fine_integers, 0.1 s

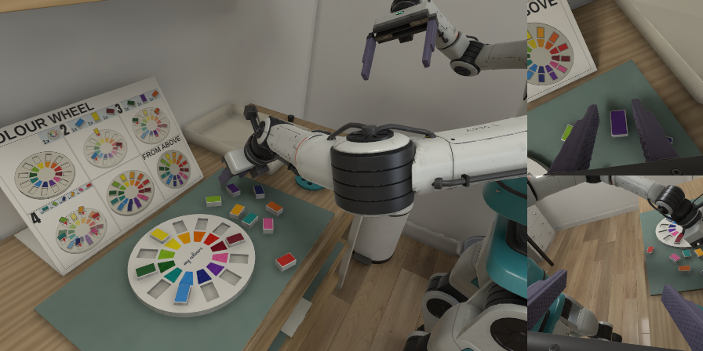R 400 -37 340, -27 81 -52, 90 2 -43, 128. L 657 246 64, 61 -19 -77, -30 -95 0, 45. Base. Camera 193 780 576, 46 -67 -58, -81 -59 4
39980,-3745,33968,-16658,-13567,-4310,12800,65742,24630,6390,28276,-4321,10197,4464,0,0,0

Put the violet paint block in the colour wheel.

39984,-3747,33971,-16658,-13566,-4311,12800,65573,24673,5120,28146,-4677,10149,3264,3,-1,0
